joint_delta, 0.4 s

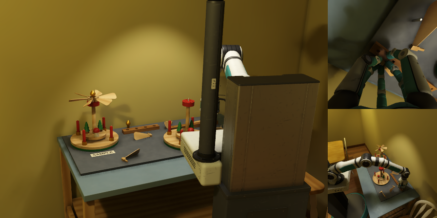R joints 9 62 57 0 60 -95, 759 -108 49, 1 0 -100, 6 100 0, 15, tips 0 -14 147, 27 -9 146, 11 10 149, -13 12 149, -15 -4 147. Torso joints 647. Base. Camera -1111 563 772, 92 -20 -33, -21 -98 2

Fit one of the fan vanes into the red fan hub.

R500479505499518500487t500500499i500500500m495497497r511491500l499500499 B500500500
